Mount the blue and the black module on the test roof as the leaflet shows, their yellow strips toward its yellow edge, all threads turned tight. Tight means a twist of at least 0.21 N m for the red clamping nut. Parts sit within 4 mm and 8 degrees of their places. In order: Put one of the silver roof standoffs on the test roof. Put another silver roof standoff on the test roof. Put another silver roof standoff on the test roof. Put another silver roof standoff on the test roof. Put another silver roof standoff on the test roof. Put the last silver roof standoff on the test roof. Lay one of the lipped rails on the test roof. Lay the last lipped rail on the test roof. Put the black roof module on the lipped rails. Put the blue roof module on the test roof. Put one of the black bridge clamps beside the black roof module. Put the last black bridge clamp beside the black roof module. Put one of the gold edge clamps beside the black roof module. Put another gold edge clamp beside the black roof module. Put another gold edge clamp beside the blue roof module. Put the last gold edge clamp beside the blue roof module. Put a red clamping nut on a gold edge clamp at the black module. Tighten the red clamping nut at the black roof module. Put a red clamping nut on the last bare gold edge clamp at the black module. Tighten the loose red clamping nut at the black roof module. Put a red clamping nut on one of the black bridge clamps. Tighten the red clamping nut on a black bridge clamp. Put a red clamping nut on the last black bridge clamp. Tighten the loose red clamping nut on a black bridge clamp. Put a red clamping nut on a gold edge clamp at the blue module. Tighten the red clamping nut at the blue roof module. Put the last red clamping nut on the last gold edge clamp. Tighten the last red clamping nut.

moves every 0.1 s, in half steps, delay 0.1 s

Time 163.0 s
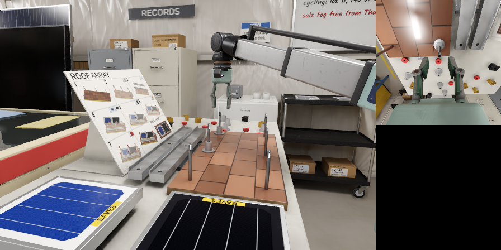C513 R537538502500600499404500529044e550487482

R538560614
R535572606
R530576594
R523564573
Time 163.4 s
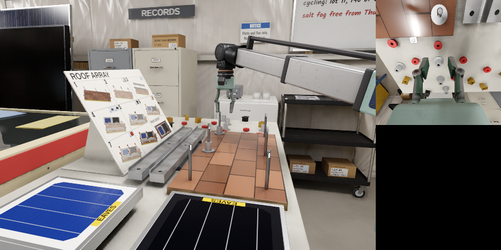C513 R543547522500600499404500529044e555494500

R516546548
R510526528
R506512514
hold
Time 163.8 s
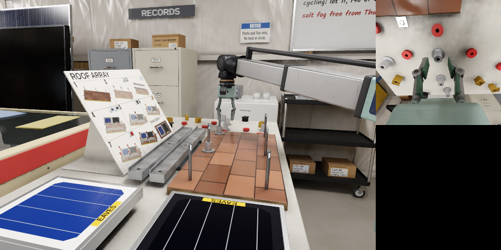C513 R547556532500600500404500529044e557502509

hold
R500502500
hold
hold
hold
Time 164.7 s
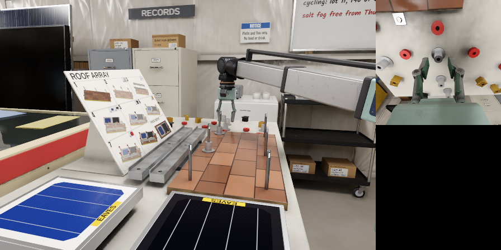C513 R547558532500600500404500529044e557504510

R501538498
R501528498
R500516500
hold
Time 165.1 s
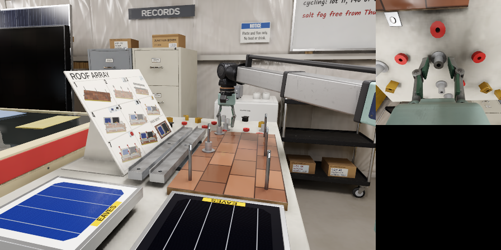C513 R547564532500600500404500529044e558509510

hold
R500502500500500500468
hold
hold
hold
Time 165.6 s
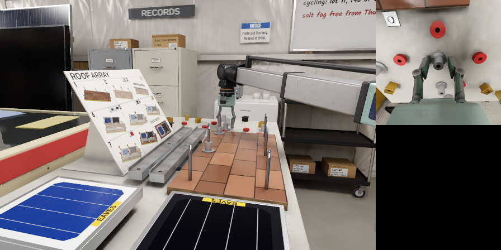C513 R547564532500600500404500529041e557510510

hold
hold
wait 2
R500478500
R499456497
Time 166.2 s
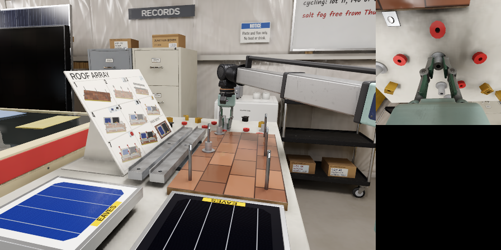C513 R547564532500600500404500529020e557510510

R502424488
R504404471
R510402442
R513410414
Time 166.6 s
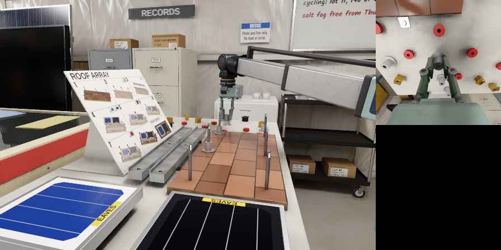C513 R547552530500600500404500529020e558501508

R516424394
R517432383
R518446377
R518458370
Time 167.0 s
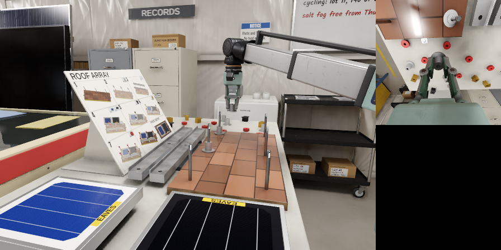C513 R550539513500600500404500529020e560489493

R519476366
R520486364
R520496364
R519500363
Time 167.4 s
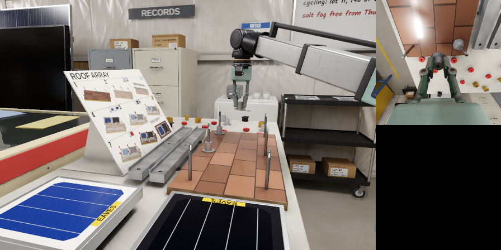C513 R553535490500600500404500529020e564485472

R520502362
R521502363
R520502362
R520500364
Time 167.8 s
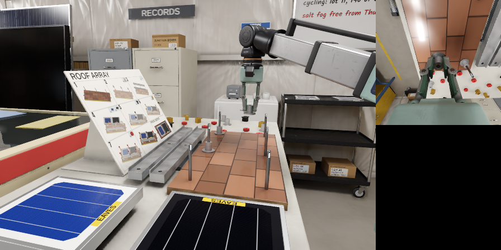C513 R556535467500600500404500529020e568486450

R519502366
R519502372
R515502400
R512500429
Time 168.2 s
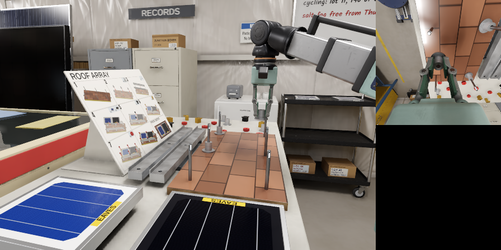C513 R559535446500600500404500529020e572487428

R507500461
R502500479
hold
hold
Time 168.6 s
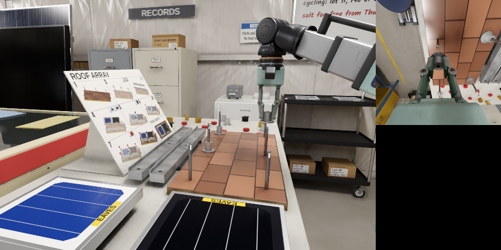C513 R561535438500600500404500529020e574487420

hold
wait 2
R497502489
R494502477
R491504469
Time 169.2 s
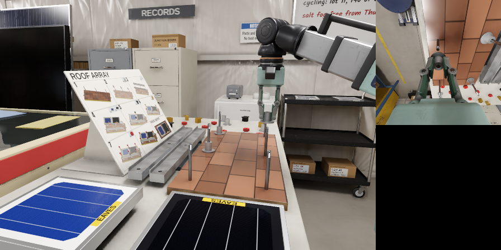C513 R560536437500600500404500529020e574487419

R492504471
R494506481
R497508489
R499508497
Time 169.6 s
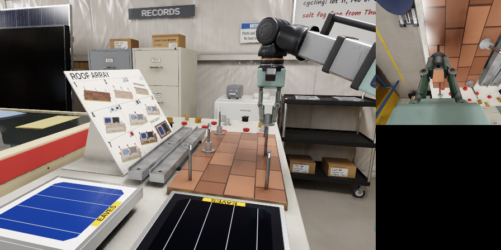C513 R559536433500600500404500529020e574488415

R500510500
R500510500
R500510500
R501510498501500503500
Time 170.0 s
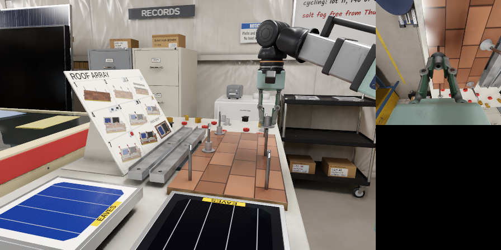C513 R559538433500600500404500529020e574489414

R503510499502500505500
R503512499503500508500
R504512500503500508500
R503512499
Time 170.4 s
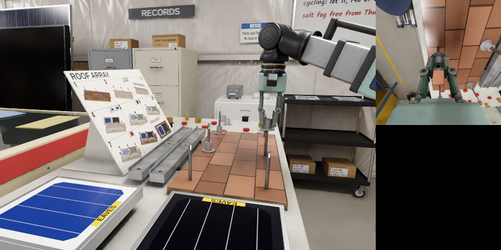C513 R559540433497600501404497529020e575491414

R503512499
R501512498500500500490
R501510498
R501508498499500497500
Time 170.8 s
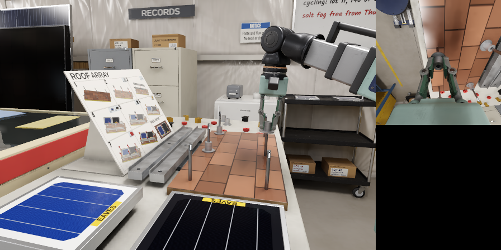C513 R559542433495600501404495529019e577493413

R500506500498500495500
R500506500
hold
hold
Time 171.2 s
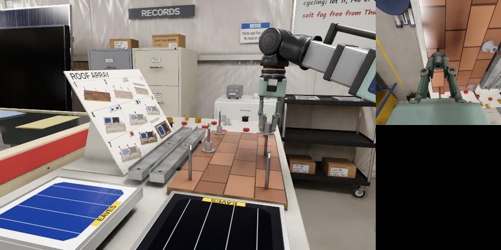C513 R559543433497600501404497529019e576494413

hold
R500504500499500497500
R498512499498500495500
R497522501
R498534499
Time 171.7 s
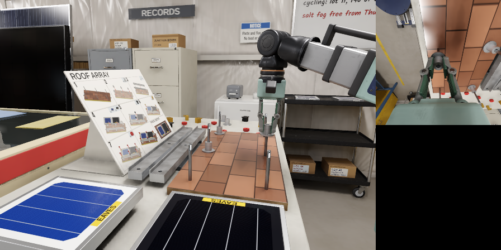C513 R559544433499600500404499529019e575494414

R500548500
R500560500
R500562500
R500556500500500500500
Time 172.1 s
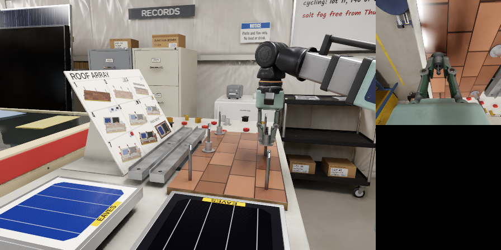C513 R559552433500600500404500529019e574500414

R500542500
R500530500500500500524
R500516500
hold
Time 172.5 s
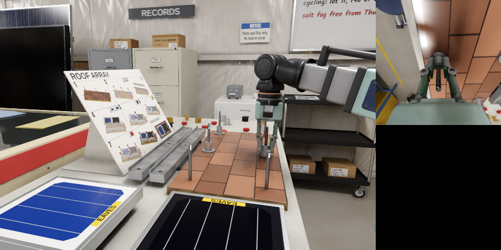C513 R559559433500600500404500529019e574507414

R500502500
hold
hold
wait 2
R500480500
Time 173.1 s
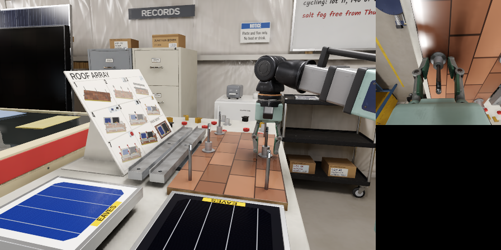C513 R559560433500600500404500529043e574508414

R500454500
R500418500
R501392503
R506392519
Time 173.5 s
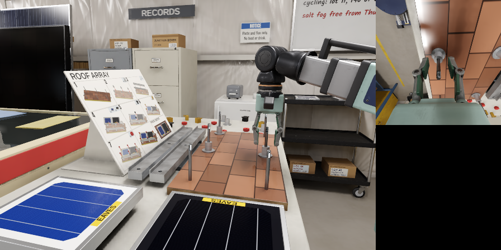C513 R559551433499600500404500529044e574503414

R513408540
R522442575
R530470603
R537490625
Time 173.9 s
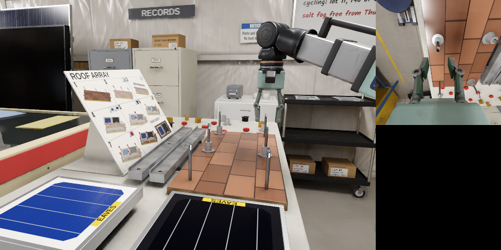C513 R561537440499600500404499529043e575489419

R540498633
R541500634
R540500636
R540500636
